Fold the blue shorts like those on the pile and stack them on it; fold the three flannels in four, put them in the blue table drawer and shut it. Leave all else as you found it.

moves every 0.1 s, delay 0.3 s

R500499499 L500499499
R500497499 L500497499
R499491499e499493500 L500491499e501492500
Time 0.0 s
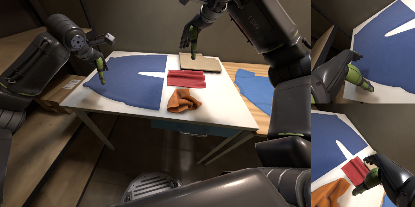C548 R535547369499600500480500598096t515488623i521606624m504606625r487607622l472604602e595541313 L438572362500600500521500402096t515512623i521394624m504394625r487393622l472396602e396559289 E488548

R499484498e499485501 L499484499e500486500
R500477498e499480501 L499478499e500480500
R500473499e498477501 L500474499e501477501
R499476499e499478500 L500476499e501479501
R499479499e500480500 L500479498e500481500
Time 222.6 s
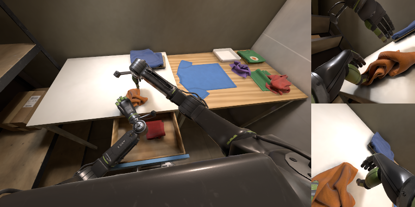C555 R470624377500600500472500596040t515519625i521574625m504574625r488575622l473577609e538595311 L453636347456564562537576447030t515476624i521431625m504431625r488430622l472428609e431629247 E492555

R500500500t500501500 Lt500499500i500501500r500506500l500506500
R499502500t500502500i500499500r500499500l500499500e502496503 L501499499t501493499i500504499m500502499
R499504501500499500500t500501500m500499500 Lt500497500i500501500m500501500
R500505502500498500500t500501500m500499500r500499500 L502499499t501490498i500505499m500503499r500502500l501502500
R499506501m500499500 Lt500499500i500500501m500500501
R498507501501498500500t500501500r500499500l500499500 L501499498t500491498i500505499m500502500r500501500l500501500
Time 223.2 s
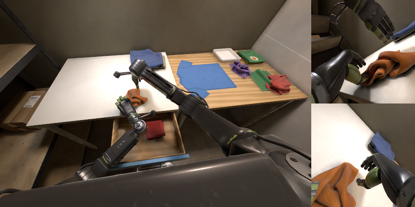C555 R469625378500600500471500596039t515520625i521574625m504574625r488574622l473576609e538594312 L453636347456564562537576447024t516472624i521433625m504432625r488435622l472433610e431629247 E492555

R498508501501498500500i500499500m500499500 Lt499503501i500499500m500499500r500502500l500502500
R498509501501497501500t500501500m500500501r500498500l500498500 Lt500494499i500504499m500503499r500502500
R499509502501497501500t500506499i500497500m500499500 L501500499t499502502i500502501m500504501r500501500l500501500
R500509501500498500500t500501500i500499500 Lt500500502r500501500l500501500
R499509500500498500500i500499500m500498500 L501499499i500502501m500504501r500501500
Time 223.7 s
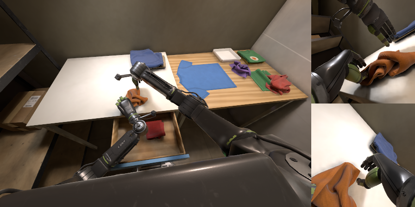C555 R468630379500600501467499594037t515521625i521573625m504573625r488573622l473575609e538595311 L453636347456564562537576447017t515467623i521436624m504434625r488438622l473436610e431629247 E492555

R500510500m500499500e502499501 Lt500496499i500502499m500502499r500505500l500505500
R500510500501499500500 L501499498t500498500i500502500m500503500r500502500l500502500
R501509500 Lt500494498i500503499m500502499r500505500l500505500
R500509499 Lt500499500i500502500m500503500r500501500l500501500
R500508499 Lt501494498i500503499m500502499r500503500l500503500
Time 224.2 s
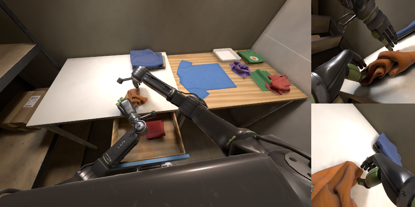C555 R468636380500600502464498593034t515522625i521571625m504571625r488572622l473574609e538596310 L453636347456564562537576447010t515465624i521440625m504439625r488441622l472439610e431629247 E492555

R500507499 Lt502485495i500507498m500504499
R501506499 Lt503476489i499512495m500506497r500502500l500502500
R500504499 Lt503477489i499512495m500506497
R500503499e502497502 Lt503478489i499513495r500502500l500501500
hold
